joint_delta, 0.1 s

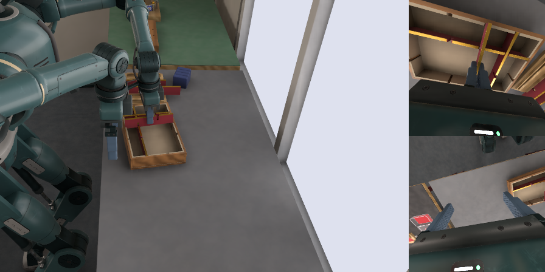R joints -13 120 31 130 -58 82 -130, 312 -275 249, 0 0 -100, 0 100 0, 110. L joints 98 20 -109 104 -89 72 -89, 414 36 67, 4 0 -100, -14 99 0, 4. Torso joints 356. Base. Camera 351 -1081 918, 17 76 -63, 99 -14 10

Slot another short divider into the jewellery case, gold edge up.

L481496497478508496479496 B500500500
